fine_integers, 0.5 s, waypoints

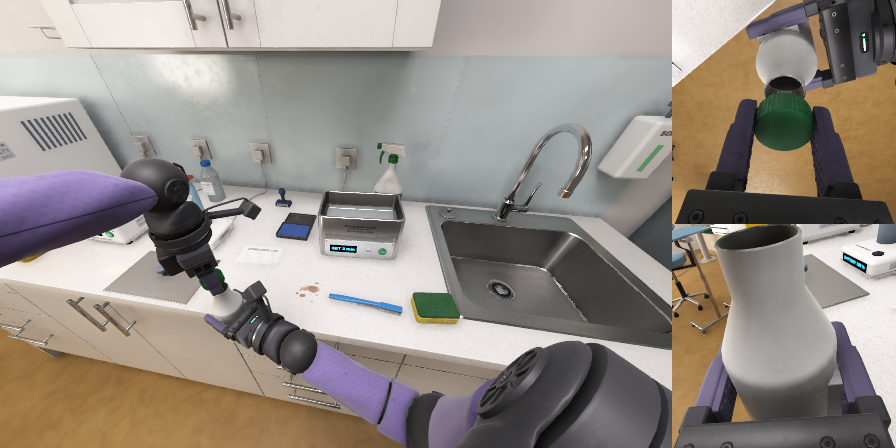R 436 -20 101, 89 45 0, 45 -89 0, 53. L 421 -23 199, 4 -4 -100, -100 -3 -4, 34. Camera 101 -51 500, 65 -46 -60, -58 -82 0
43556,-1972,10126,-19594,-4691,-19572,5327,42126,-2274,19898,-22488,21877,-867,3424

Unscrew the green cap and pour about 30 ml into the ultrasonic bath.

43562,-1931,10168,-19600,-4691,-19572,4735,41902,-1481,21764,-18690,25031,-2273,2669
